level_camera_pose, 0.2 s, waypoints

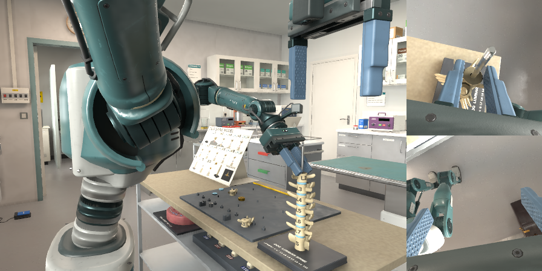R 155 -22 354, 0 100 0, 31 0 -95, 110. L 245 156 695, 36 71 -61, -86 0 -51, 25. Base. Camera 1233, 0 10 100, 100 1 0
R539495339500600500531500405110 L561539424536571439414500449025 B500500500

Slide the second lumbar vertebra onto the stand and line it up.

R539494339 L561539424536571439414500449022
